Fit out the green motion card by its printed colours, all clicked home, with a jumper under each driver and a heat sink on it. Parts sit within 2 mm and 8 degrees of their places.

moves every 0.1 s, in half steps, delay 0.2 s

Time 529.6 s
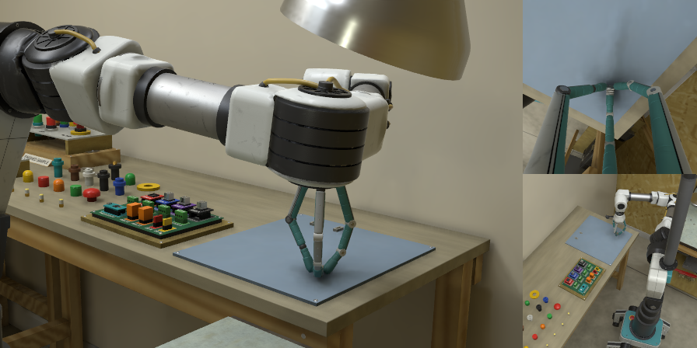C513 R528601521500600500579500439014t500487699i512508699m489506699e516530432

hold
Ri493495497
R497492499
R497484499
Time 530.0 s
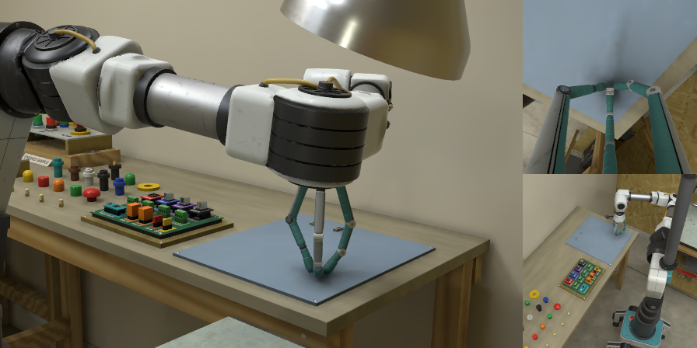C513 R528601521500600500579500439014t500487699i512508700m489507699e516530432

R496472501e499504498
R496466501e500504500
R496466499e500504500
R497470499e499502498
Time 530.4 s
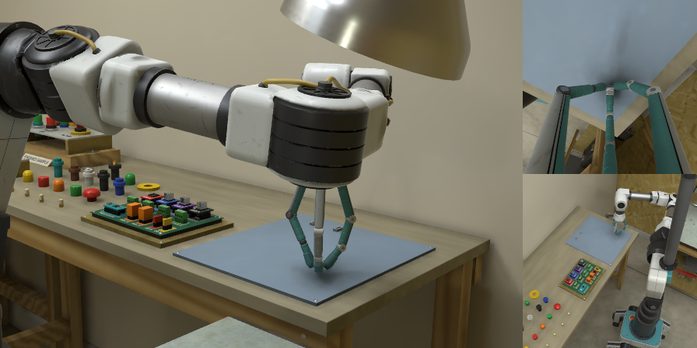C513 R528598521500600500579500439014t500487699i512507700m489507699e516530433

R497480499e499500498
R498488501e499500498
Re499500498
R497496499
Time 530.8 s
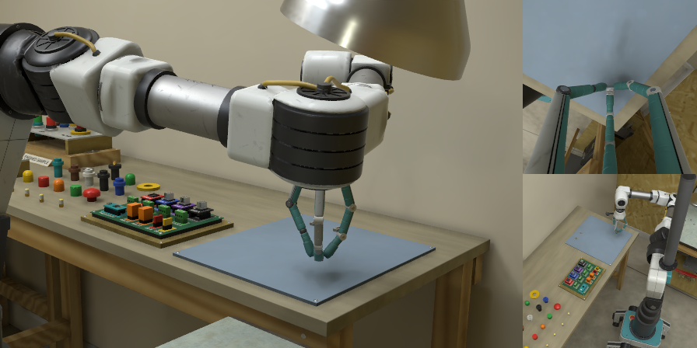C513 R528594521500600500579500439014t500487699i512507700m489507699e517530433

hold
hold
hold
R493496505500504500500
R486496514500508500500
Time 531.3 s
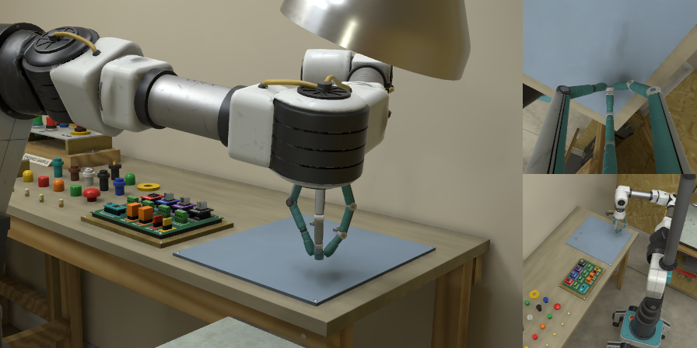C513 R528594521500600500579500439014t500487699i512507700m489507699e517530433

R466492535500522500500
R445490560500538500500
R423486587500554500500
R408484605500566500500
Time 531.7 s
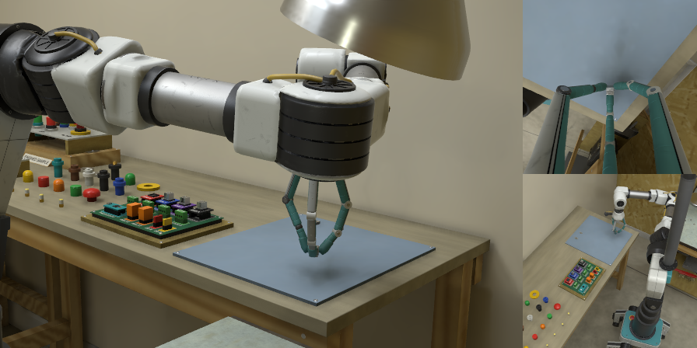C513 R523593526500600500571500430014t500487699i512507700m489507699e520527438

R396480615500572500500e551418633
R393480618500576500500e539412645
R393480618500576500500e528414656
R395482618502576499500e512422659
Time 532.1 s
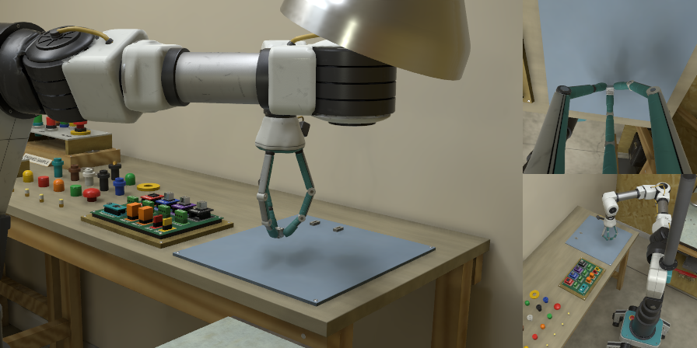C513 R506590546500600499537499407014t500487699i512507700m489506699e530512462

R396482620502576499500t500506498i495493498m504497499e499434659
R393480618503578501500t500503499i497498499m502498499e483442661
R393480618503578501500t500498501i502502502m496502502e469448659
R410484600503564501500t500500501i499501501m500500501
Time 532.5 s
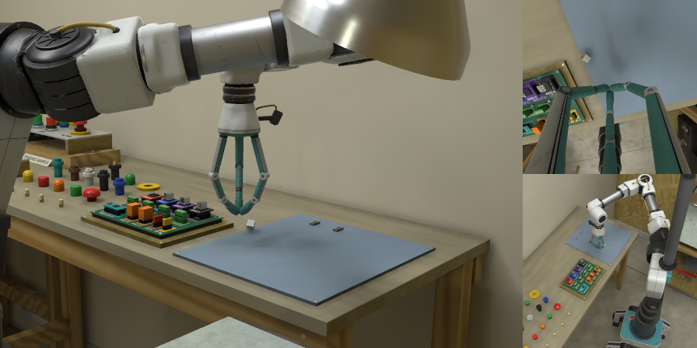C513 R488587568501600499490499400001t500492698i507502697m495503697e530498493

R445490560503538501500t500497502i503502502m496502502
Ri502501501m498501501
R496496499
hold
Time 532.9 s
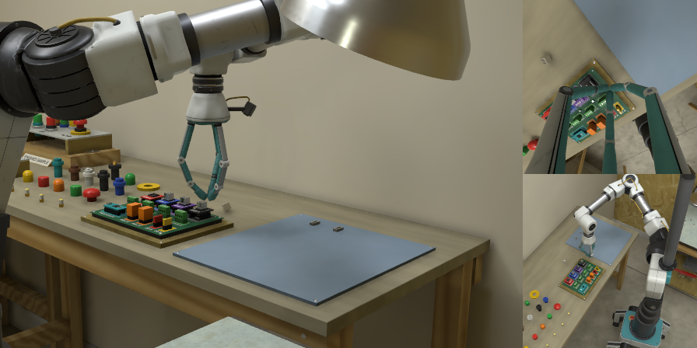C513 R477586581500600500463500407007t500490700i509505699m491505699e526493510

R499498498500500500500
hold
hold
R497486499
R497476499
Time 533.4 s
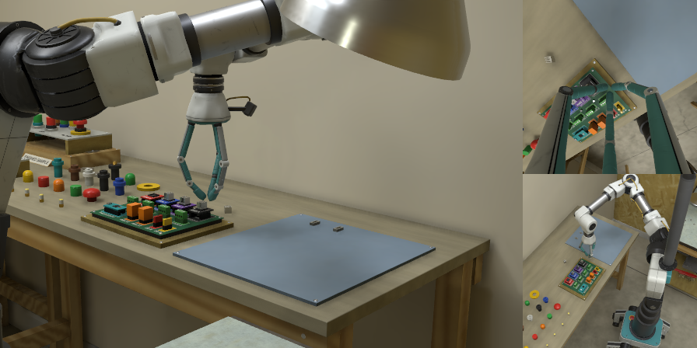C513 R477586581500600500462500407008t500489700i509505699m491505700e526493510

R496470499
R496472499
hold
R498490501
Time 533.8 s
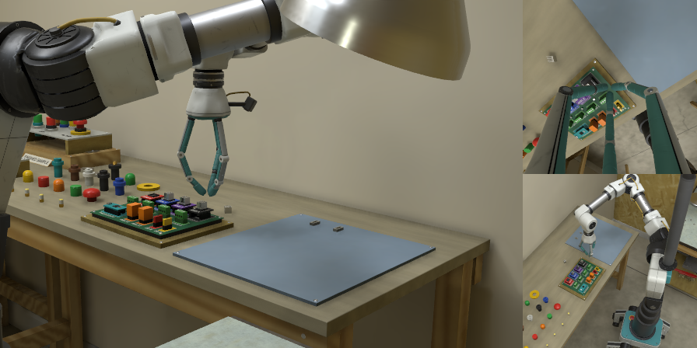C513 R477582581500600500462500407008t500489700i509505699m491505700e526492509

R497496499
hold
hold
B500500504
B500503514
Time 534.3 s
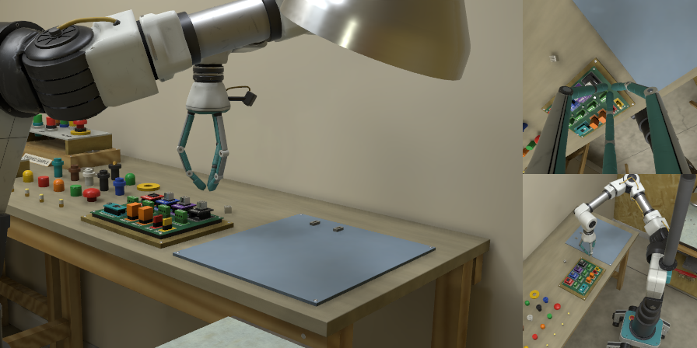C513 R477581581500600500462500407008t500489700i509505699m491505700e526491509

B501506528
B501509542
B501511554
B501513563
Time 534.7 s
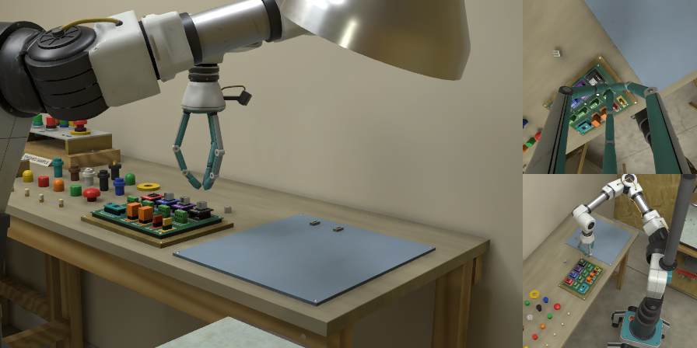C513 R471581587500600500468500405008t500489700i509505699m491505700e522491521

B501514570
B501515573
B501515573
B501514569
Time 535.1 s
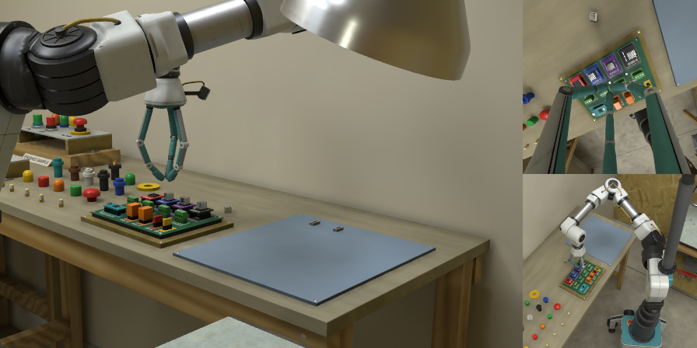C513 R447581604500600500487500401008t500489700i509505699m491505700e509491551

B501512562
B501510552
B501508540
B501505527
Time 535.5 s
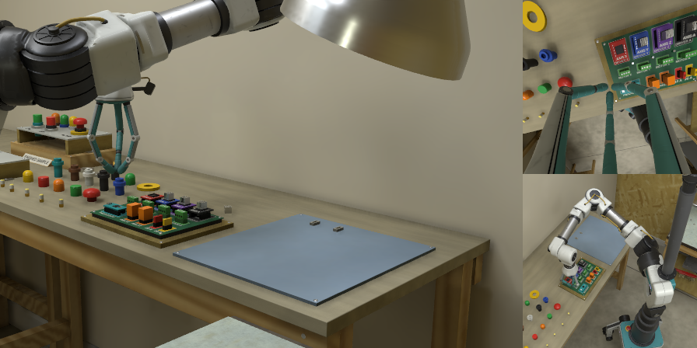C513 R419581617500600500506500400008t500489700i509505699m491505700e493491575

B500502512
hold
hold
hold
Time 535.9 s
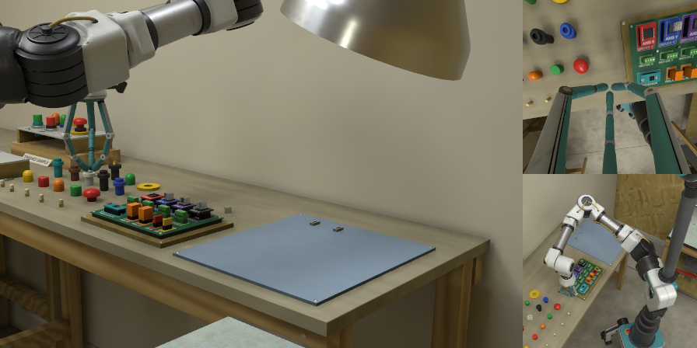C513 R409581620500600500513500401008t500489700i509505699m491505700e488491581

hold
hold
hold
hold
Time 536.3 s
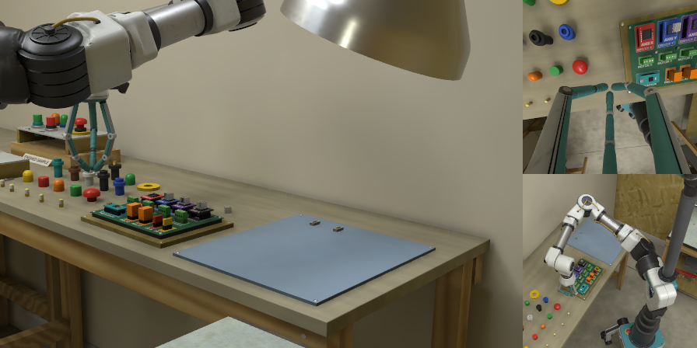C513 R410581620500600500513500401008t500489700i509505699m491505700e488491581

hold
Rt500498499i495498498m498501499
hold
Ri495498498
Rt500497500i496497498m497502500
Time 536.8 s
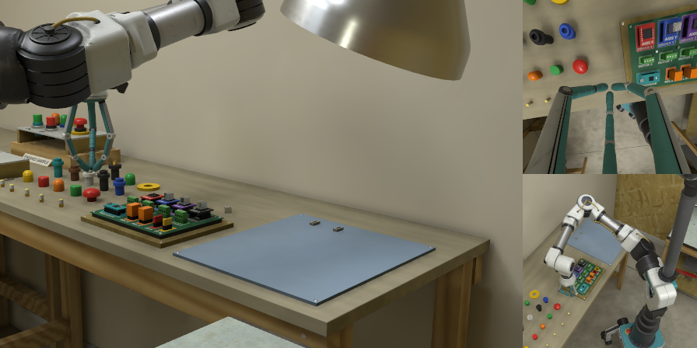C513 R410581620500600500513500401007t500488699i506504698m490505699e488491581

Ri496497498
Rt500497500i496497498m497502501
Rt500497500i496498498m496502501
Rt500497501i496498498
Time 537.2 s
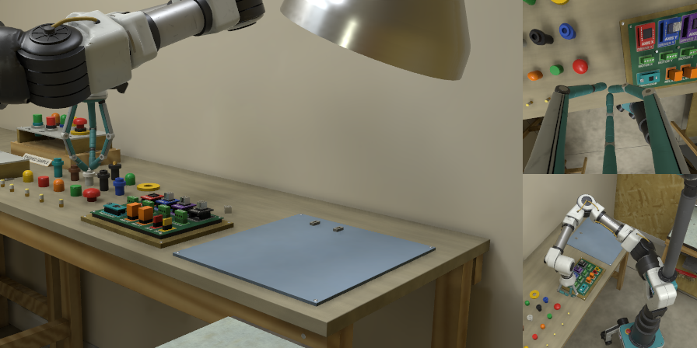C513 R410581620500600500513500401008t500485699i501500696m487507699e488491581

Rt500497500i496498498m497502500
Rt500498500i496498498
Ri496497498
Ri496497498
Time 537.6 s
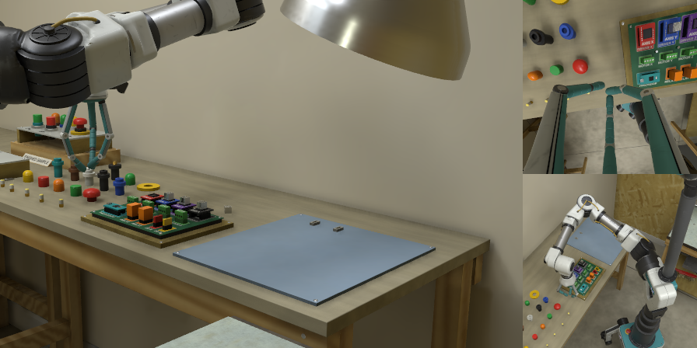C513 R410581620500600500513500401016t500481699i496498693m483510700e488491581

Ri496498498
R499498498i492496495
R504500499497502499500i492496495
R515502501496506499500i493496495
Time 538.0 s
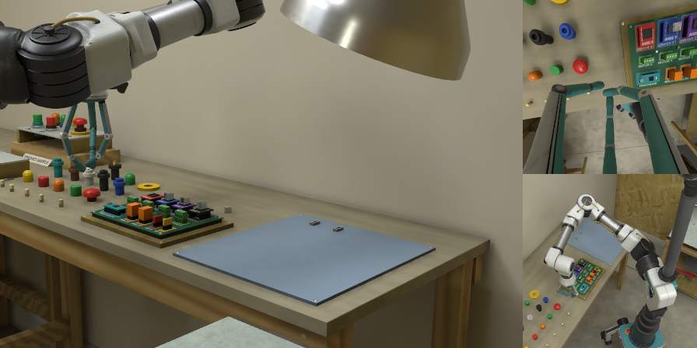C513 R410581620500600500513500401020t500480699i491495691m483510699e488491581

R544508506489518498500i493496495
R578514511481532494500i493496495
R614524517473546488500i493496494
R637530522467554484500i493496494e527526480
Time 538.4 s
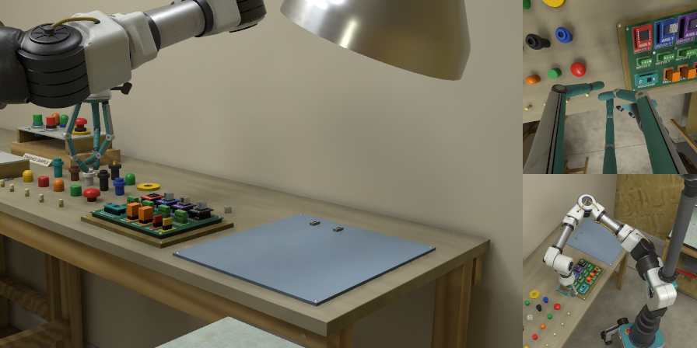C513 R415582620501600495506495400028t500480699i481489684m483510699e491494579

R651532525463558479500i493496494
R655534524463558475500i494496494
R657534523464558470500i496497495
R655534524465556468500i497498496
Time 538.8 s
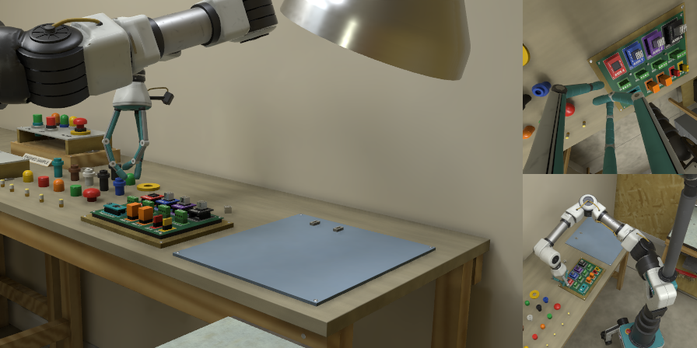C513 R440587623505596474473476407035t500480699i472484676m483510699e494498577

R650532521468552465500i498499496
R636530520471548466500
R612524516476538468500i499500497
R585518512482528474500i499499497
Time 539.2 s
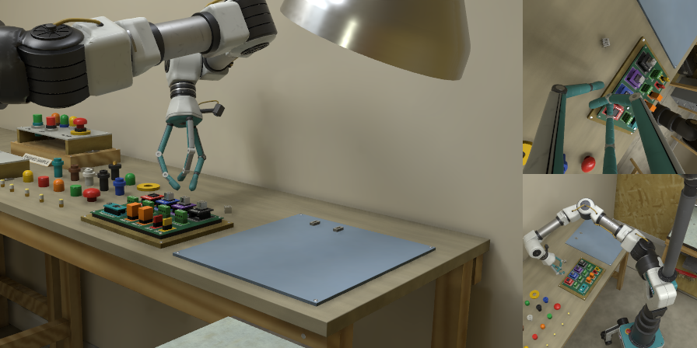C513 R468593626509587451438466429038t500480699i468481670m483510699e491504582

R551510507490516482500i499499497
R527504503i499499497
R510500499498502494500i499500497
Ri499500497
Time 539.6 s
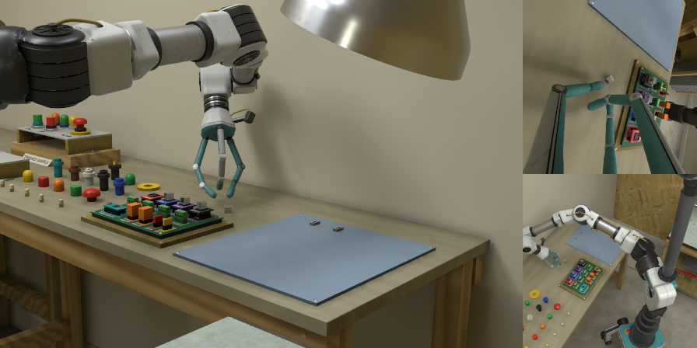C513 R483596627510579440423468445039t500480699i467480666m483510699e487508587

Ri499500497
Ri499499496
hold
Ri503502500
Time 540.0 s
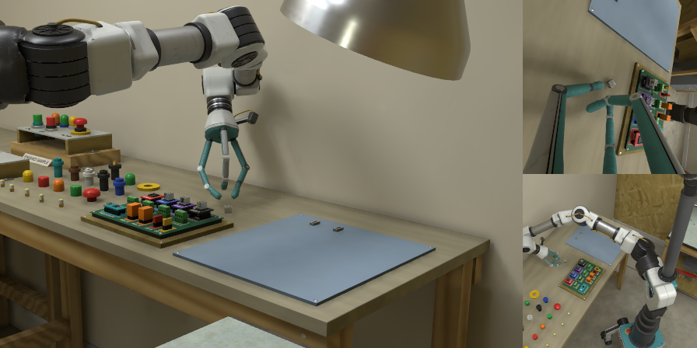C513 R484596627511579439422469446041t500480699i465479660m483510699e487508587

Ri499500496
Ri498499496
Ri497498495
Ri498499496
Ri499499496
Ri499500496
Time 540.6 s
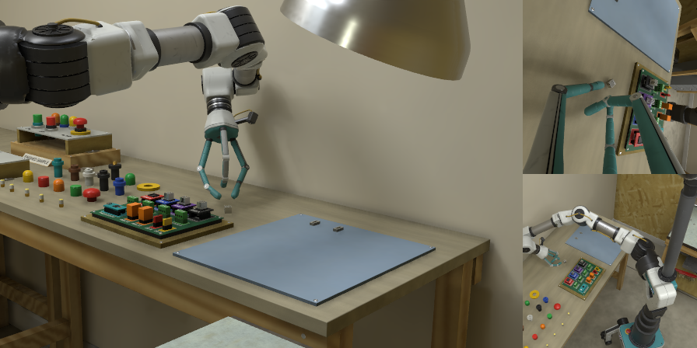C513 R484596627512579439422469445042t500480699i463479655m483510699e487508587

Ri499500497
Ri499500497
Ri500499497
Ri500499497
Ri500500497
Ri500500497
Ri500500497
Ri499500496
hold
Ri500500496
Ri500500497
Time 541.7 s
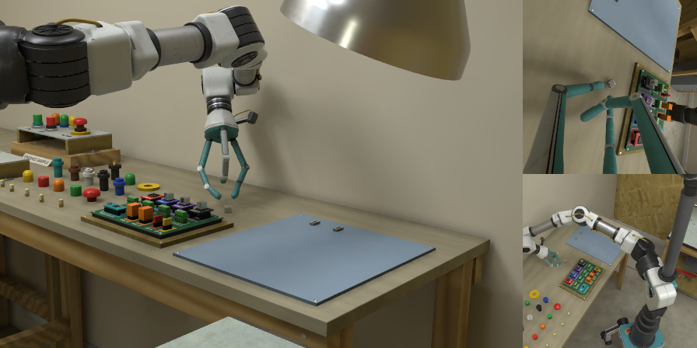C513 R484596627512579439422469445043t500480699i461478641m483510699e487508587

Ri500500497
Ri500500496
hold
Ri500500496
Ri500500496
hold
Ri500500497
Ri500500497
Ri500500497
Ri500500497
Ri500500497
Ri500500497
R498500494i500500497
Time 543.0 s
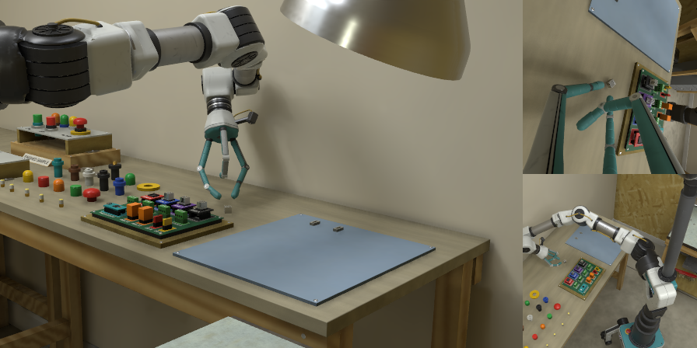C513 R484596627512579439422469445043t500480699i461478627m483510699e487508587

R497504491497500499500i501500497
R499510479i501500497
R500518470i501500497
R503520467
R504518469
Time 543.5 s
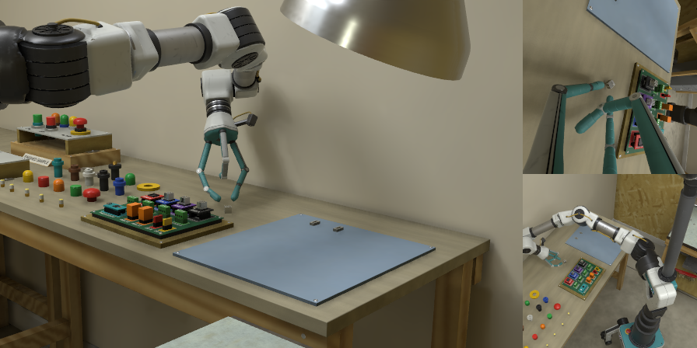C513 R484598625512578438422469446043t500480699i462478623m483510699e488509586

R503512478
R501506485
hold
hold
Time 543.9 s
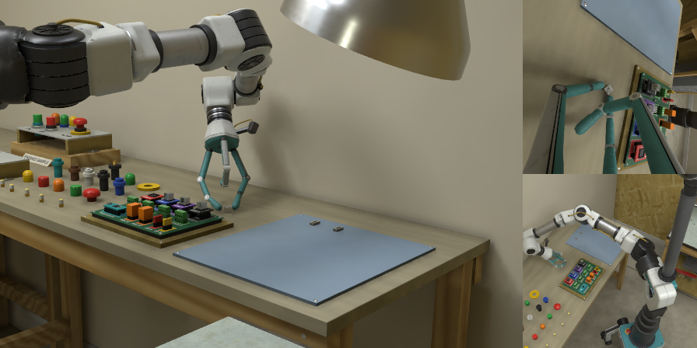C513 R485602621512578438422469446043t500480699i462478622m483510699e491510583

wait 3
Rt500505500m505497500
hold
Rt500505500m505497500
hold
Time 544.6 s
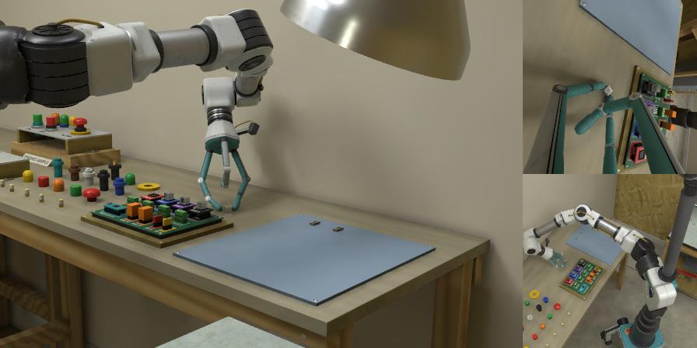C513 R485602620512578438422469446037t500485699i462478622m486508700e491510583

Rt500503500m503498500
Rt500504500m504497499
Rt500505500m505495499
Rt500505499m505494498
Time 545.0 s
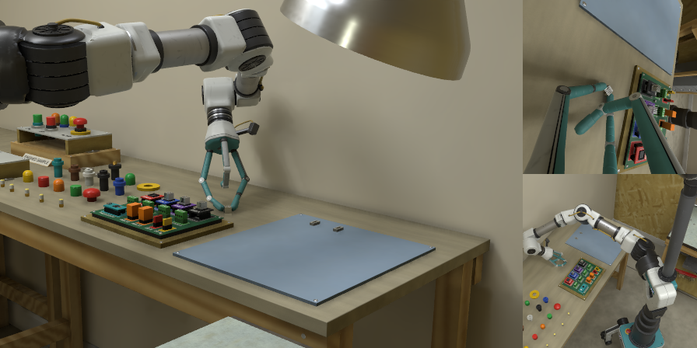C513 R485602620512578438422469446035t500486700i462478622m488508700e491510583

Rt500505498m506493497
Rt500502498m504492497
hold
hold
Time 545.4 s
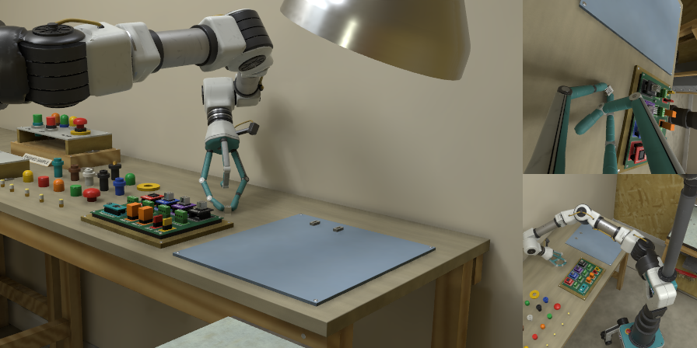C513 R485602620512578438422469446034t500486700i462478622m489507700e491510583

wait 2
R497492497
R497484497
R499476496
R499472498
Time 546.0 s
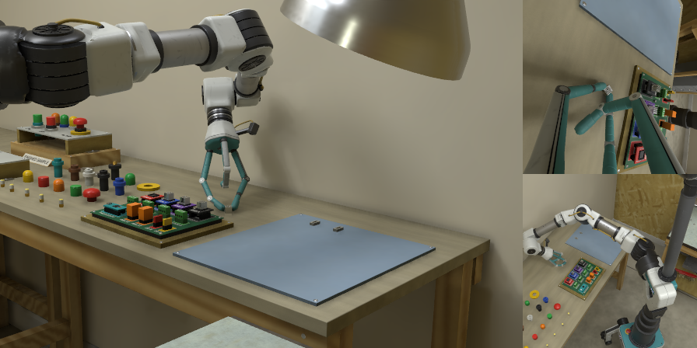C513 R485601620512578438422469446035t500485700i462478622m488506700e491509583

R499474498
R497480497
R497486497
hold
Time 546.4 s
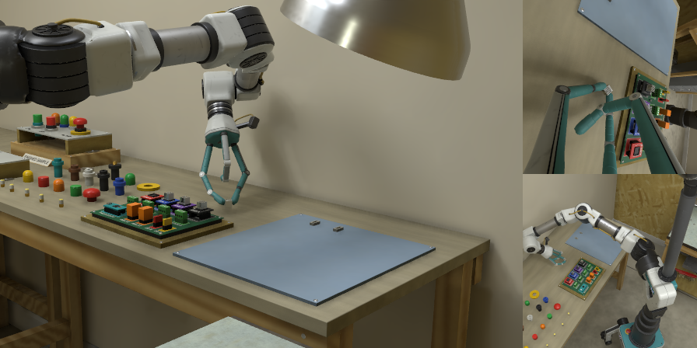C513 R485597620512578438422469446035t500485700i462478622m488506700e492508582

hold
hold
hold
hold
R497498497499498503500
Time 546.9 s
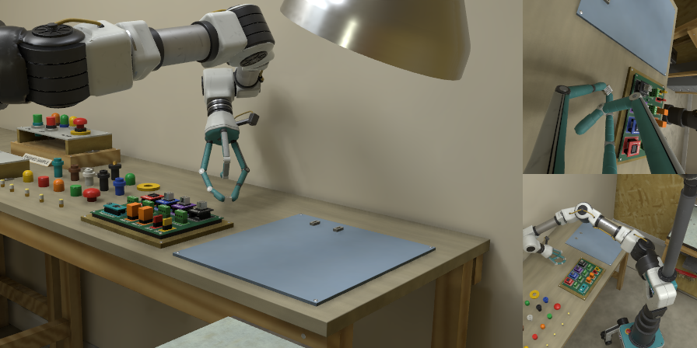C513 R485596620512578438422469446035t500485700i462478622m488506700e492507582

R493496498497492510500
R485494499496482525500
R474492499495470540500
R465490497495460557500
R457490498495450570500
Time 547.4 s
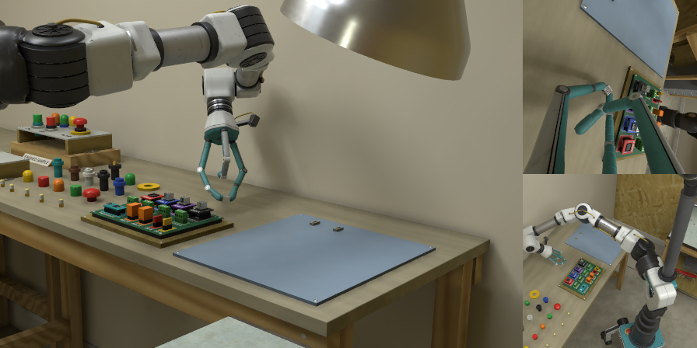C513 R482596621508578438432458440035t500485700i462478622m488506700e492508582

R453490500496446578500
R451490500501444580500
R451490498504442583500
R451488498508444584500
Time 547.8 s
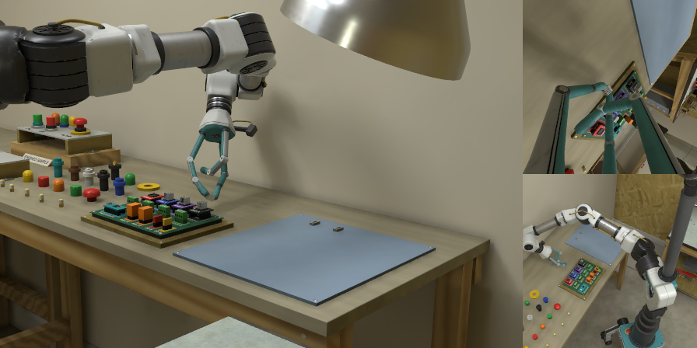C513 R474594621493577436479436426035t500485700i462478622m488506700e493512582

R451488498512444583500
R451490498517446583500
R451490498521446584500
R451490498525448582500e504522494
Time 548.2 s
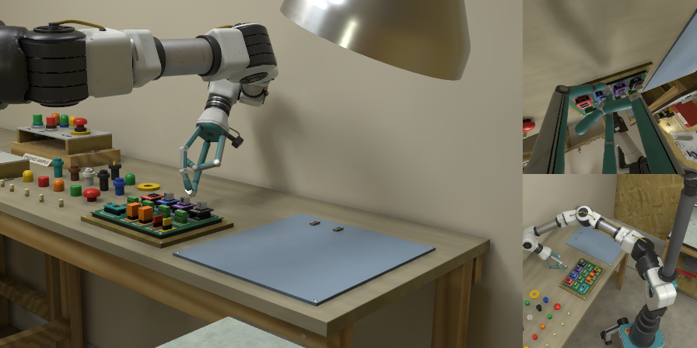C513 R464593621477573436538446425035t500485700i462478622m488506700e494517581

R451490498529450581500
R451492498532452580500
R453492498534454577500
R456492496534458571500
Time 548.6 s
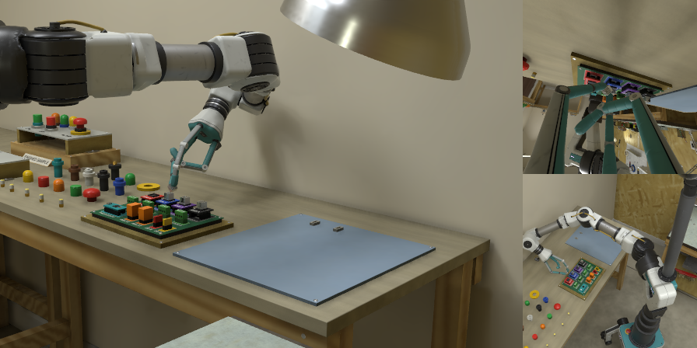C513 R454591621461568438578488438035t500485700i462478622m488506700e495521579

R463494496530468560500
R471496497524476544500
R482504498516486528500
R489512498510492516500
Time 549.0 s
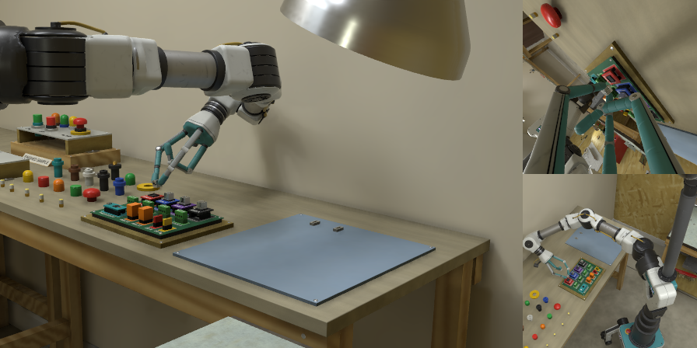C513 R447590622449562441586530458035t500485700i462478622m488506700e497525577

R495516498
R497514499
R497508499
hold
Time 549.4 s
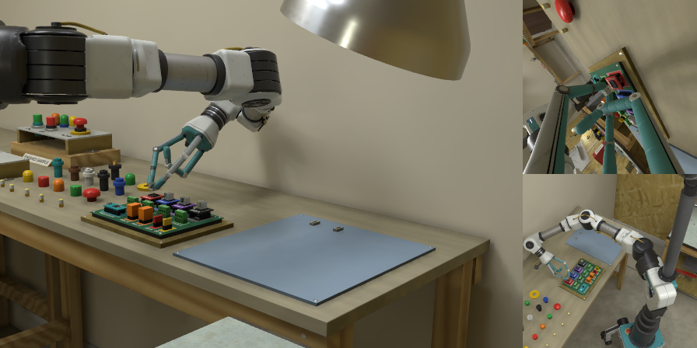C513 R446593622447561441585538463035t500485700i462478622m488506700e497527577

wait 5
R499498498
R499500498
R499502498
R499504496
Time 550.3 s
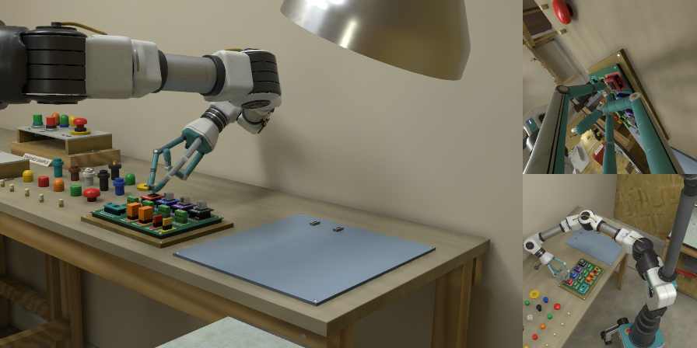C513 R446593622447561441585538463035t500485700i462478622m488506700e497527577

R499506496
hold
R499502498
hold
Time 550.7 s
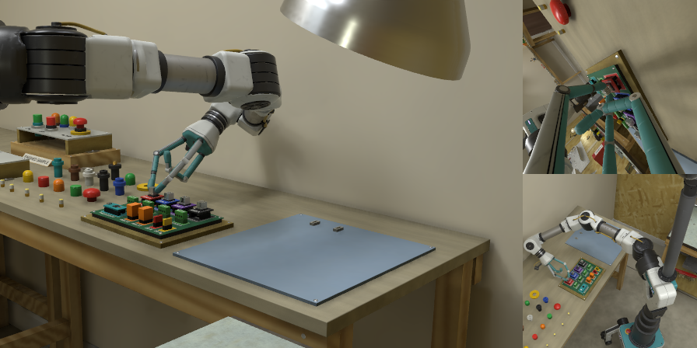C513 R446595622447561441585538463035t500485700i462478622m488506700e496528577

hold
R497498497
hold
hold
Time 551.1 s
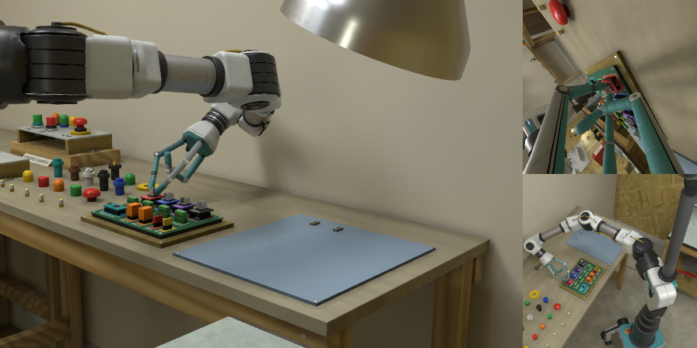C513 R446595622447561441585538463035t500485700i462478622m488506700e496528577

hold
Rt500495500m495503500
Rt500496499m496502499
Rt500496499m496502499
Rt500498500m498502500
